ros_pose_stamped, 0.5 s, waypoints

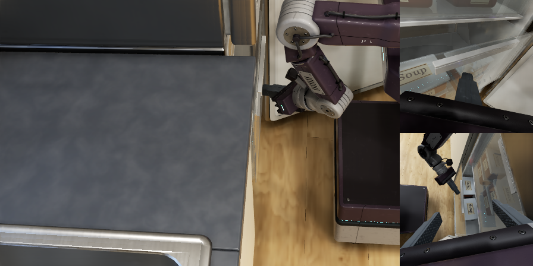R 365 -176 511, 29 56 -78, 90 12 42, 110. L 425 19 183, 64 -55 -53, -65 -76 0, 0. Camera 352 1167 1541, 14 -59 -80, -99 -11 -9
right_pose: {position: {x: 0.3650, y: -0.1764, z: 0.5109}, orientation: {x: -0.578, y: -0.744, z: -0.330, w: 0.060}}
right_gripper: {position: 0.1100}
left_pose: {position: {x: 0.4255, y: 0.0195, z: 0.1828}, orientation: {x: 0.822, y: -0.301, z: 0.453, w: 0.167}}
left_gripper: {position: 0.0000}

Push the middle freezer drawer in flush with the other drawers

right_pose: {position: {x: 0.3659, y: -0.1766, z: 0.5105}, orientation: {x: -0.578, y: -0.744, z: -0.330, w: 0.060}}
left_pose: {position: {x: 0.4832, y: 0.0201, z: 0.1840}, orientation: {x: 0.822, y: -0.298, z: 0.458, w: 0.163}}
